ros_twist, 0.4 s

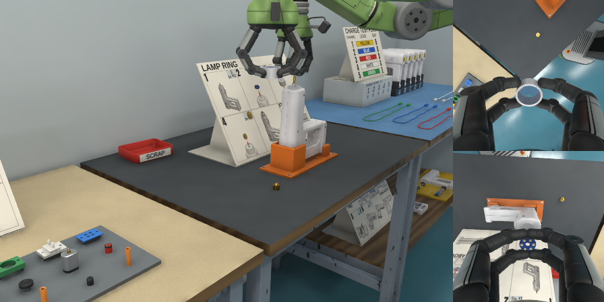R 561 -32 246, 0 0 -100, 44 90 0, 0, tips 18 -7 130, 18 4 129, -18 5 130, -18 -6 130. L 593 245 282, 0 0 -100, -98 -21 0, 23, tips 18 21 131, 18 -19 131, -18 -16 131, -18 18 131. Base. Camera 517 1056 399, 18 -93 -31, -98 -19 1

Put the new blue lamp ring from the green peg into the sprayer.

right_twist: {linear: {x: -0.010, y: 0.004, z: -0.010}, angular: {x: 0.00, y: 0.00, z: 0.00}}
right_gripper: {position: 0.000}
right_thumb: {thumb_x: 0.000, thumb_y: 0.000, thumb_z: 0.000}
right_index: {index_x: 0.000, index_y: 0.000, index_z: 0.000}
right_middle: {middle_x: 0.000, middle_y: 0.000, middle_z: 0.000}
right_ring: {ring_x: 0.000, ring_y: 0.000, ring_z: 0.000}
left_twist: {linear: {x: 0.000, y: 0.000, z: 0.000}, angular: {x: 0.00, y: 0.00, z: 0.00}}
left_gripper: {position: 0.008}
left_thumb: {thumb_x: 0.000, thumb_y: 0.000, thumb_z: 0.000}
left_index: {index_x: 0.000, index_y: 0.000, index_z: 0.000}
left_middle: {middle_x: 0.000, middle_y: 0.000, middle_z: 0.000}
left_ring: {ring_x: 0.000, ring_y: 0.000, ring_z: 0.000}
cmd_vel: {linear: {x: 0.000, y: 0.000}, angular: {z: 0.000}}
